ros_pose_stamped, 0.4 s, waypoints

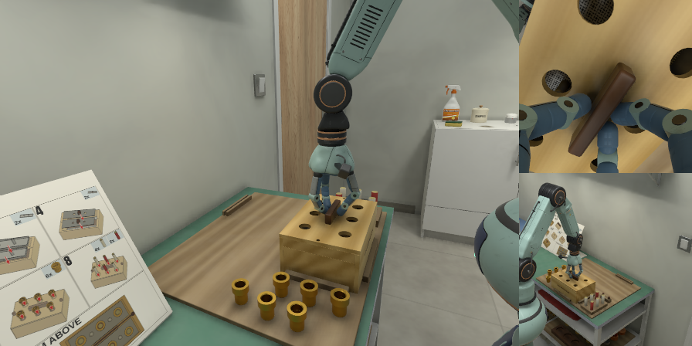R 355 179 122, 0 0 -100, 96 29 0, 16, tips 0 -22 146, 9 8 143, -10 8 143. Base. Camera 42 701 399, 68 -66 -30, -71 -71 -5
pose: {position: {x: 0.3552, y: 0.1794, z: 0.1216}, orientation: {x: -0.594, y: -0.804, z: 0.001, w: 0.002}}
gripper: {position: 0.0160}
thumb: {thumb_x: 0.0000, thumb_y: -0.0224, thumb_z: 0.1461}
index: {index_x: 0.0094, index_y: 0.0084, index_z: 0.1427}
middle: {middle_x: -0.0101, middle_y: 0.0082, middle_z: 0.1428}
base: {forward: 0.0000, left: 0.0000, turn_left: 0.000}

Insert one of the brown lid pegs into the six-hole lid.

pose: {position: {x: 0.3554, y: 0.1783, z: 0.1423}, orientation: {x: -0.594, y: -0.804, z: 0.001, w: 0.001}}
gripper: {position: 0.0321}
thumb: {thumb_x: 0.0000, thumb_y: -0.0244, thumb_z: 0.1461}
index: {index_x: 0.0204, index_y: 0.0126, index_z: 0.1456}
middle: {middle_x: -0.0199, middle_y: 0.0116, middle_z: 0.1457}
